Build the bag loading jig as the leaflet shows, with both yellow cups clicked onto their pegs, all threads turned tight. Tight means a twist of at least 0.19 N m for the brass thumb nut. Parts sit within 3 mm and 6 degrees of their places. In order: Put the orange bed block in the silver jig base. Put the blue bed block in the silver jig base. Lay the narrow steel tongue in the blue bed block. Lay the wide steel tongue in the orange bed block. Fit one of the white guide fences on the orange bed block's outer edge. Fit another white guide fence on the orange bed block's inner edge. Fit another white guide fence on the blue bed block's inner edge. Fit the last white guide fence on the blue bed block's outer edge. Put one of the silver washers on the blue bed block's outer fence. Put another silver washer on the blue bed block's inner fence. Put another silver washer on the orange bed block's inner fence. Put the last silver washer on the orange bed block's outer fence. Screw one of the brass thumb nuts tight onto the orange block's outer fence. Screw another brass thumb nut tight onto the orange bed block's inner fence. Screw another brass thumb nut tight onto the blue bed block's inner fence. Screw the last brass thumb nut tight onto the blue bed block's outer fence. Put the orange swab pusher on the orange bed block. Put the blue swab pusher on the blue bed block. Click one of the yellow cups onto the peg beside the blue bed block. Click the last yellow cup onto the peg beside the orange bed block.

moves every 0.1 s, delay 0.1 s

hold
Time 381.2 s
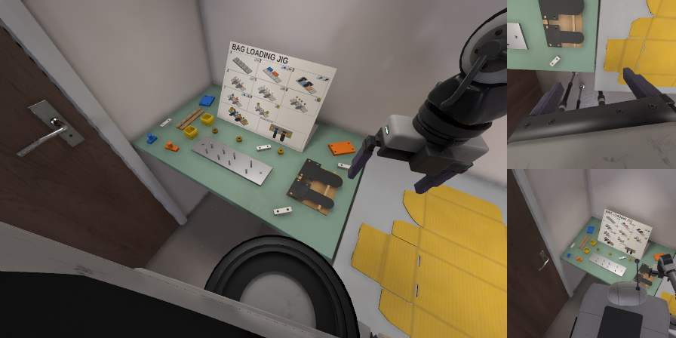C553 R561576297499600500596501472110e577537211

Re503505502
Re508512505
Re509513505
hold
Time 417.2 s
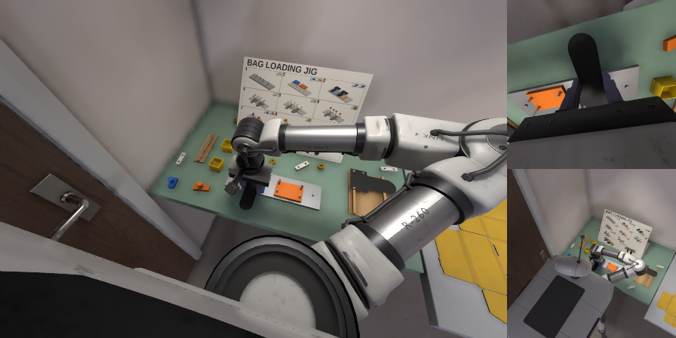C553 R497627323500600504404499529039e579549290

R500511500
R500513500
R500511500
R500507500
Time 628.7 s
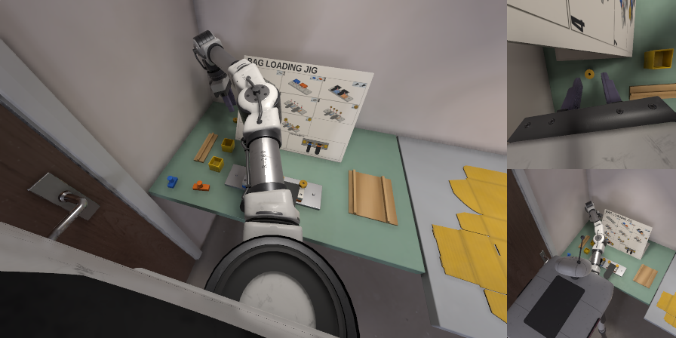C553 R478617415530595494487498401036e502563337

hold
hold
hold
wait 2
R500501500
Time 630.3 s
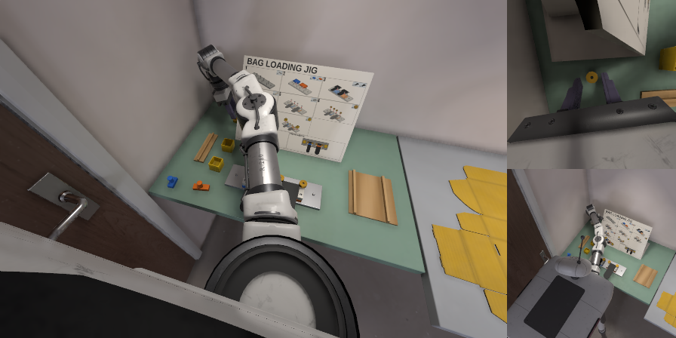C553 R479629416530595495486499401036e501569338

R500514500
R500507500
hold
hold
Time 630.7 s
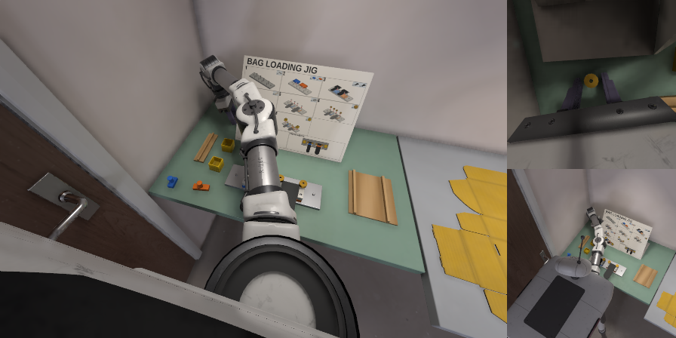C553 R479636416530595495486499401036e501572338

R500500500500500500464
hold
hold
hold
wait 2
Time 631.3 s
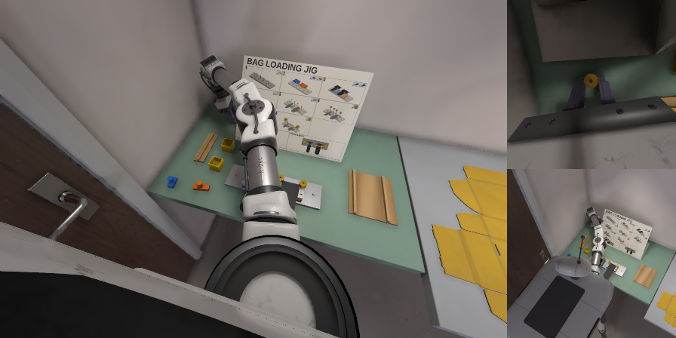C553 R479636416530595495486499401024e501572338

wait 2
R500494500
R499485500
R499471498500497500500
R498461495500492500500
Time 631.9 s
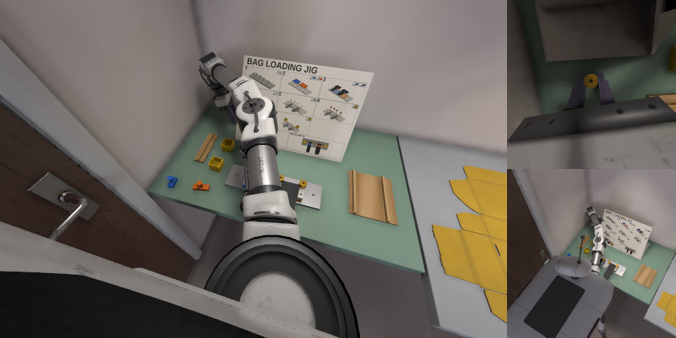C553 R479632416530595495486499401023e501571338

R496459490500482500500
R493466484500472500500
R490479479500464500500
R489490476500460500500
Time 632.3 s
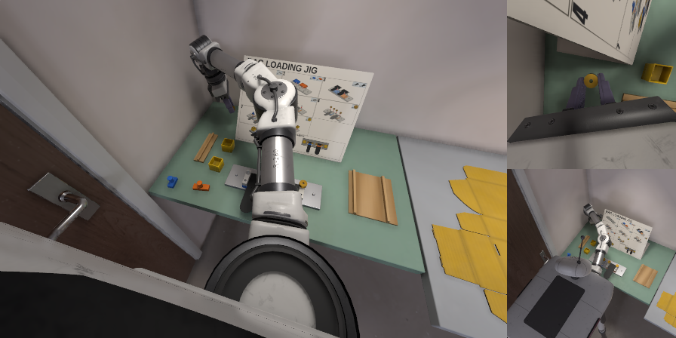C553 R477617411530595504516499401023e511561337

R488497476500459500500
R488499475500459501500
R488500471500459501500
R492501466500459500500
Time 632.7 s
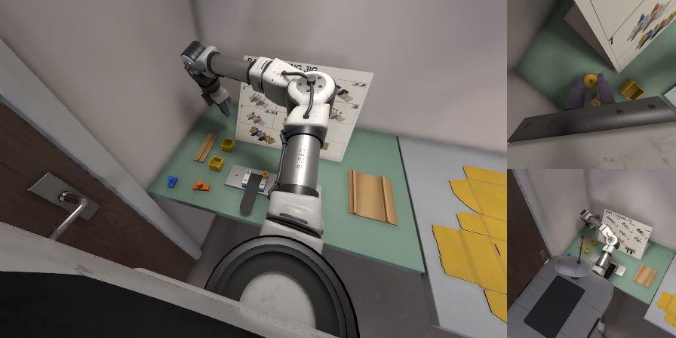C553 R472616401522595521568500426023e527555333

R500500456500465500500
R509501447499472500500
R518500443499483500500e546497474
R525501443499493500500
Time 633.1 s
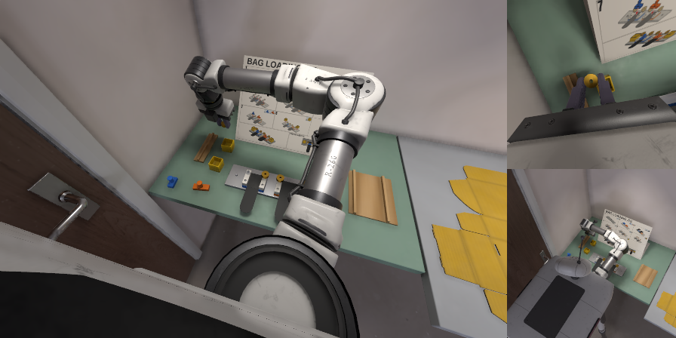C553 R473616382511595529594500465023e544552325

R528501444
R529501444
R529501444
R529501446
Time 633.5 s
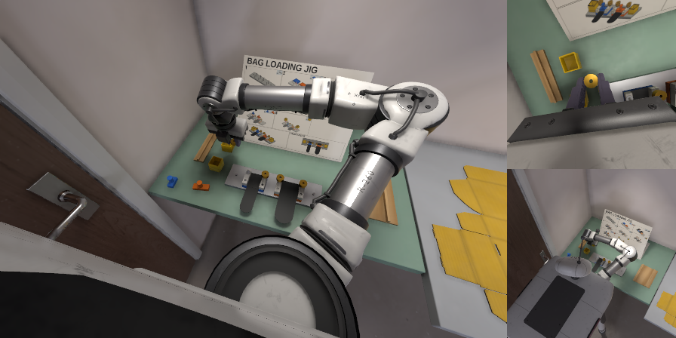C553 R484615359509595529595501468023e561549313

R525502452
R521504461
R513506475
R507507488
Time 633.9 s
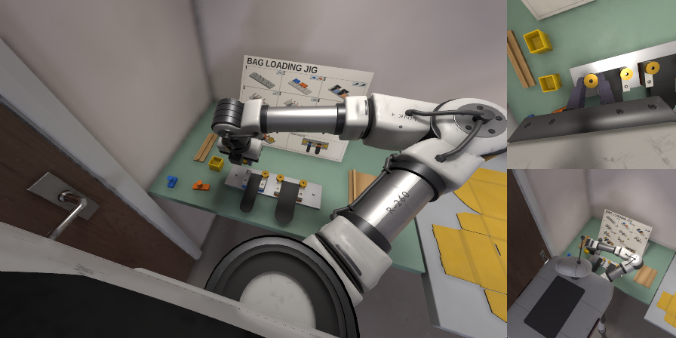C553 R493616341509595529595501468023e572548300

R502505497
R500503499500500500500
R500501500
hold
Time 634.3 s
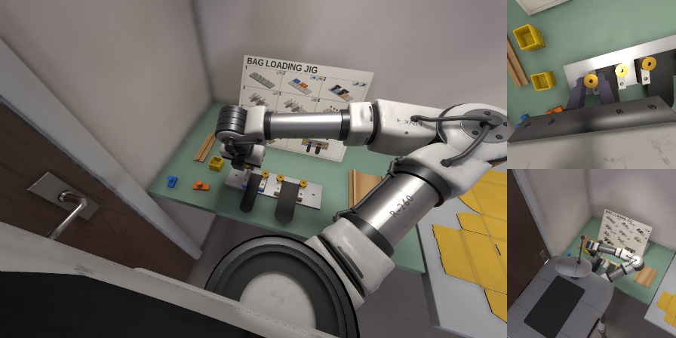C553 R494618339509595529594500467023e574548297

hold
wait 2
R500504500
R500507500
R500509500
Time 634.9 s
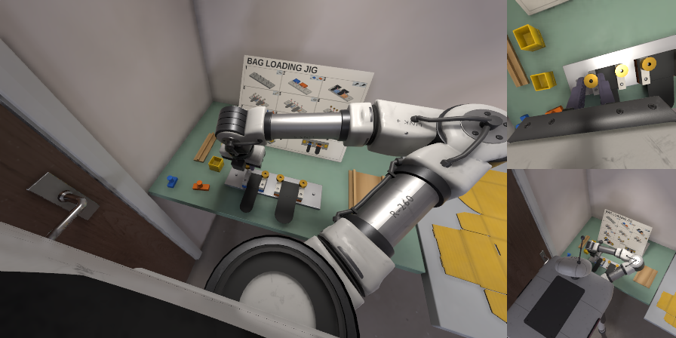C553 R494619339509595529595501467023e574549297

R500509500
R500509500
R500507500
R501506500
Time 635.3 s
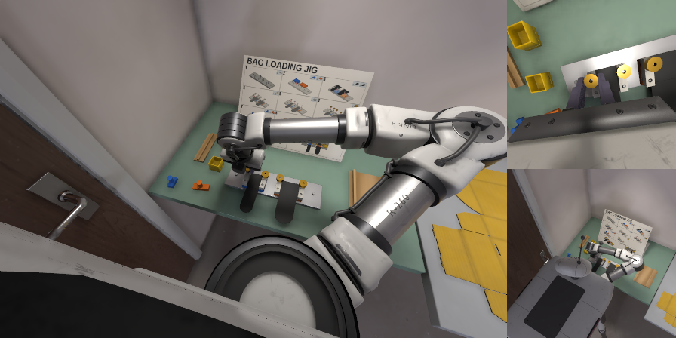C553 R494623339509595529595501467023e574550298

R500505500
hold
hold
R500502500500500500510
R500502500500500500509
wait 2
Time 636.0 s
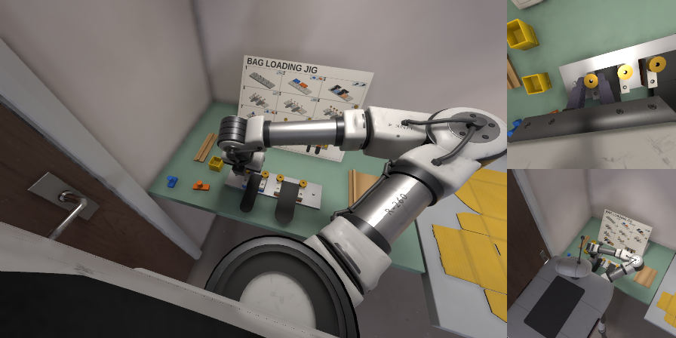C553 R494624339510595529595500467023e574551299

hold
hold
R500499500499500500500
R500500500495500502500
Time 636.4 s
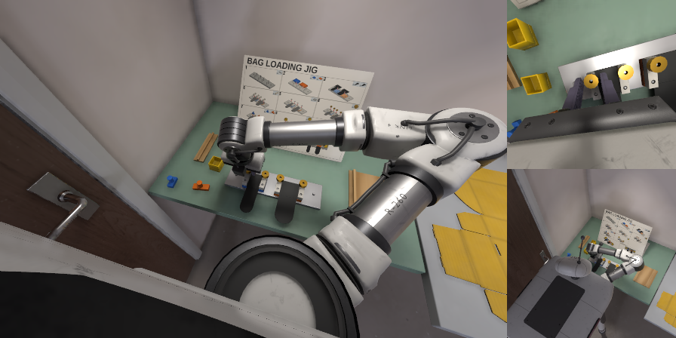C553 R494625339510595529595500467032e574551299

R500500501491500504500
R500501500486500505500
R500501500483500505500
R500500500484500505500
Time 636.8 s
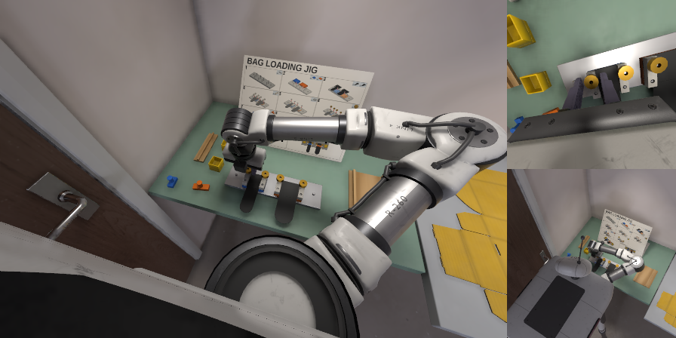C553 R494625339505598517594501467032e575553299

R500500500487500505500
R500500500492500503500
hold
hold
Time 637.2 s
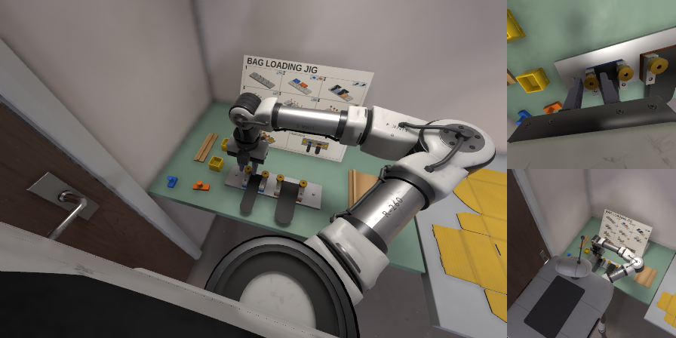C553 R494625339499600499594501467032e575557300

hold
R500500500501500500468
hold
R500500500500500500500
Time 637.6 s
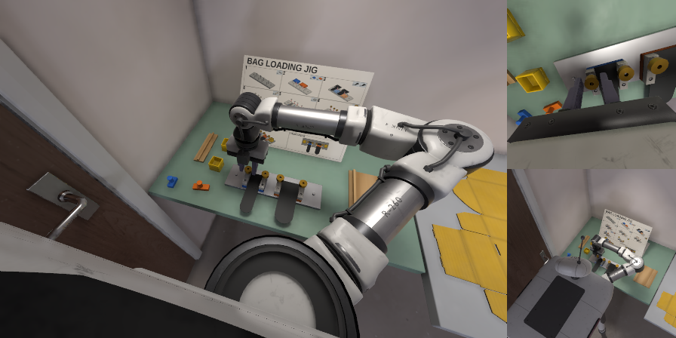C553 R494625339499600499594501467032e575557300

hold
hold
hold
R500500500500512500500
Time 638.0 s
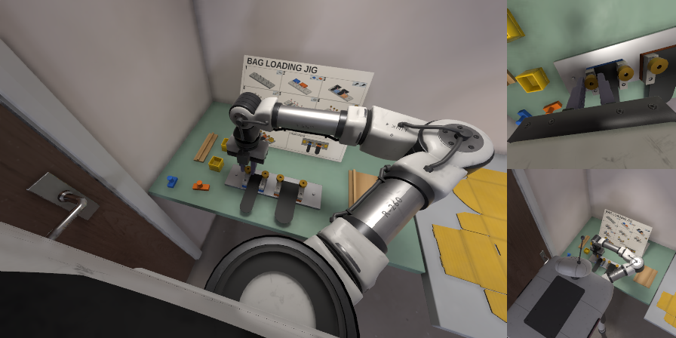C553 R494625339499600499594500467024e575557300

R500500500500534500500
R500500500500551500500
R500500500499557500500
R500500500499558500500
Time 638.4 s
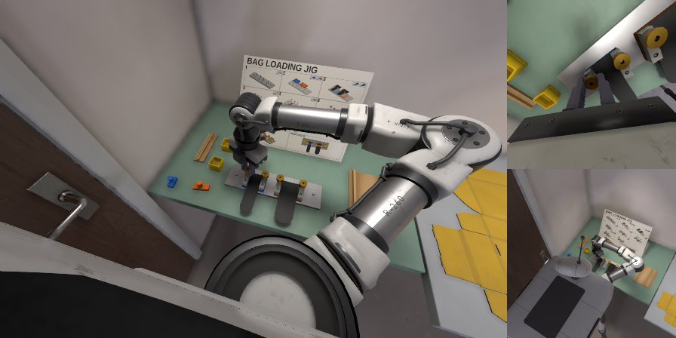C553 R494625339499600499567500426023e575555299

R500500500499559499500
R500500500499559499500e497490500
R500500500499559499500
R500500500499558500500
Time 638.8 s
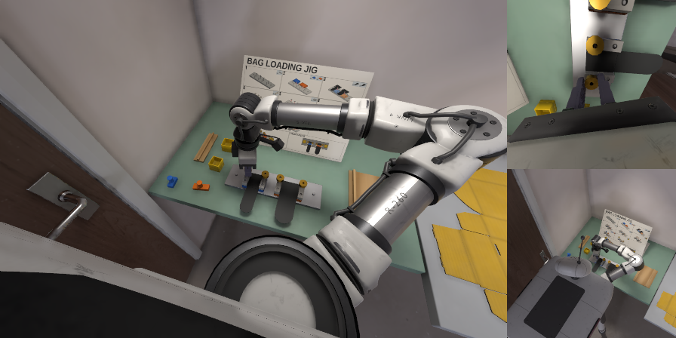C553 R494625339499600499491499400023e574550299

R500500500499558500500
R500500501499559500500e498498501
R500500501499559500500e500505502
R500500501499559500500
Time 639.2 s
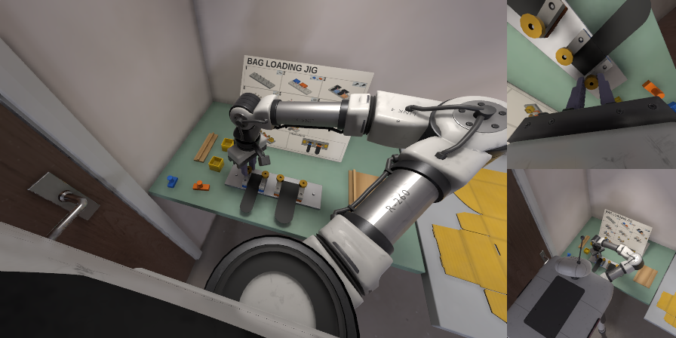C553 R494625339499600499421499439023e573546298

R500500501499558500500e498498501
R500500501499558500500e501505501
R500500501500559500500
R500500501500559499500e497493500
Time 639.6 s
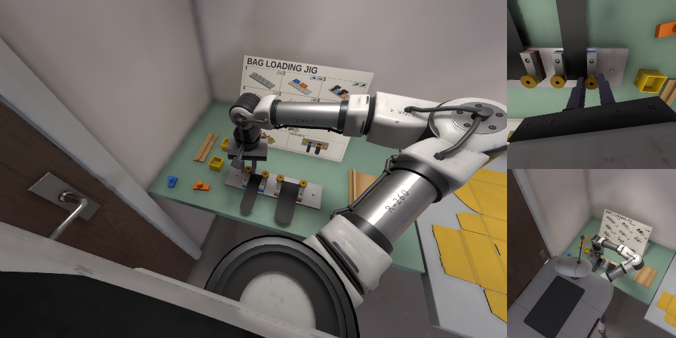C553 R494625339499600499401499516023e573547299

R500500501499559499500e501502501
R500500501499558500500e502506501
R500500501500558500500
R500500501500558499500
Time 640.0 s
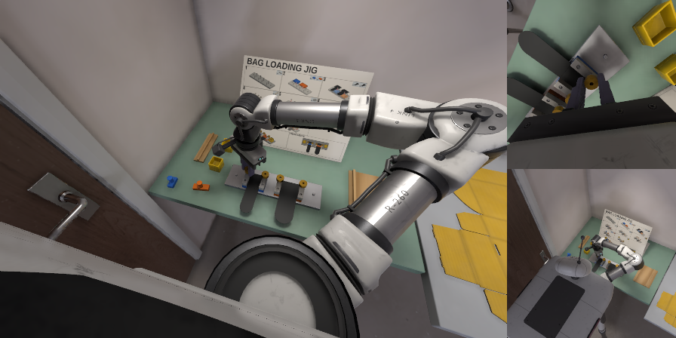C553 R494625339499600499445500583023e573547299

R500500501499559499500e495486499
R500500500499547499500
R500500500499525500500
hold
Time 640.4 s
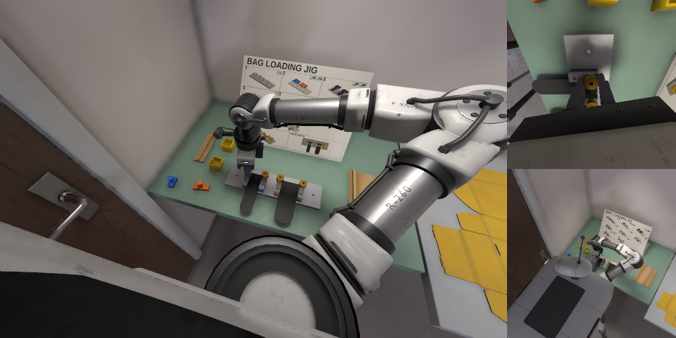C553 R494625339499600499513501599023e571542298

hold
R500500500500500500510
R500500500500500500507
hold
hold
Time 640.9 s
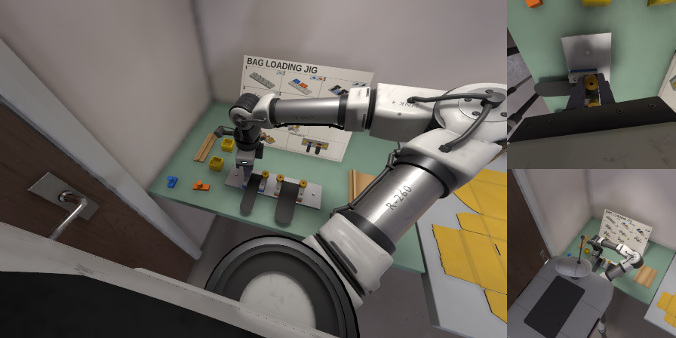C553 R494625339499600499515501599024e571541298

R500500500500495500500
R500500500500475500500
R500500500500453500500
R500500500500440500500
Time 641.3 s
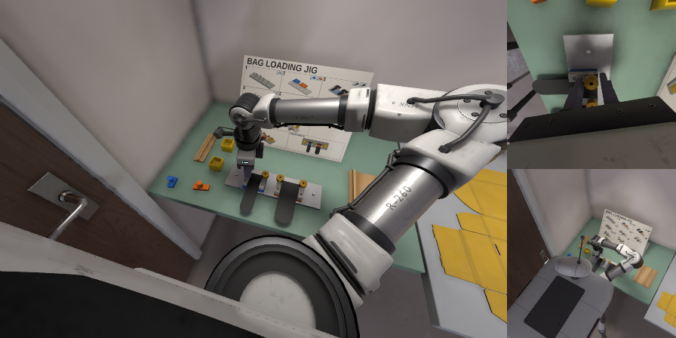C553 R494625339499600499502501600030e571542298

R500500500500437500500
R500500500501437500500e506519502
R500500500501437501500
R501501500500437501500
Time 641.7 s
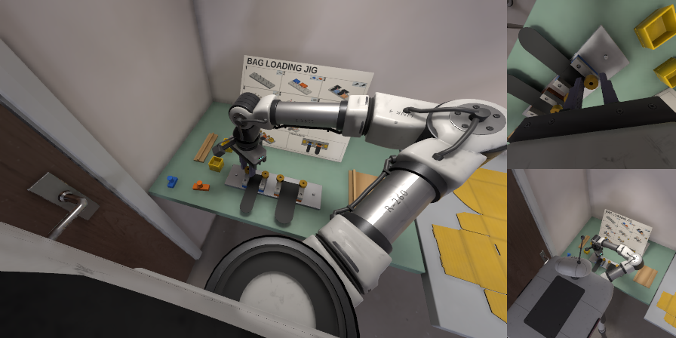C553 R494625339499600499425500567030e573549299

R501500501500437500500
R500500500501437500500
R500500500501437500500
R500500500500437500500
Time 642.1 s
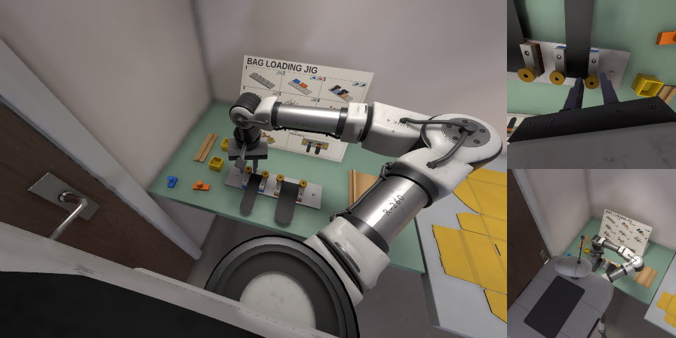C553 R494625339499600499401499484030e575555300

R500500500500437500500
R500500500500437501500
R500500500500437501500
R500500500501438500500e502514501
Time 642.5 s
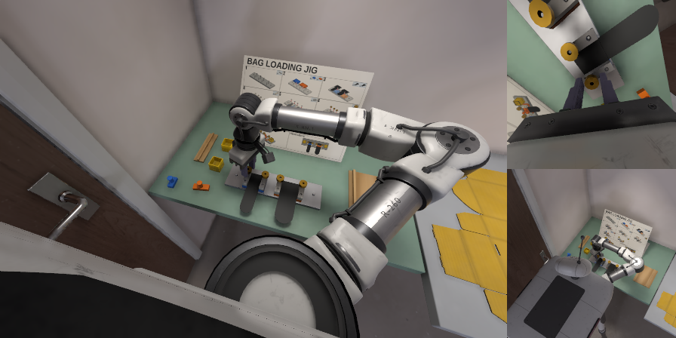C553 R494625339499600499450498414030e575559300

R500500500501438500500
R500500500500437500500
R500500500500437500500
R500500500500437500500
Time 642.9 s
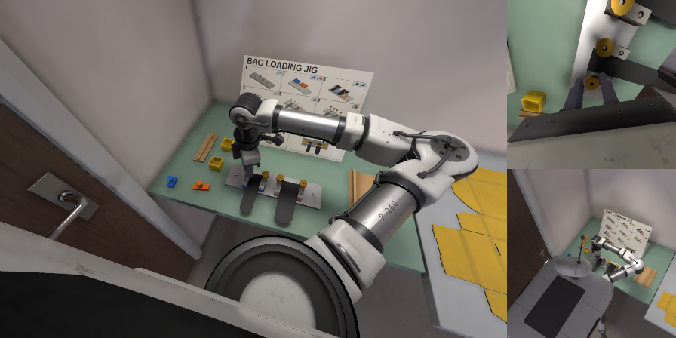C553 R494625339499600499535499406030e576564301

R500500500500437501500
R500500500500437501500
R500501500500437500500
R500500500501437500500
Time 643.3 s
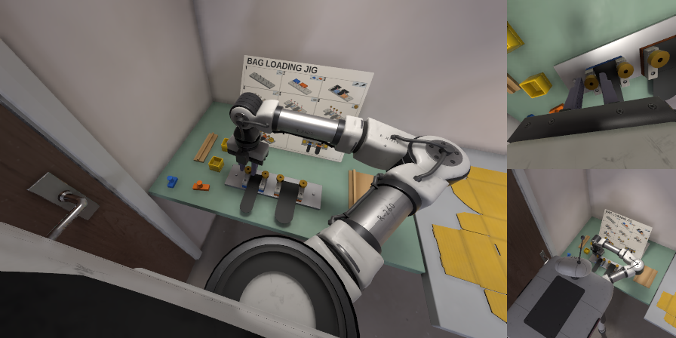C553 R494625339499600499595501468030e576567301

R500500500501437500500
R500500500500437500500
R500500500500441500500e500508501
R500500500500462500500
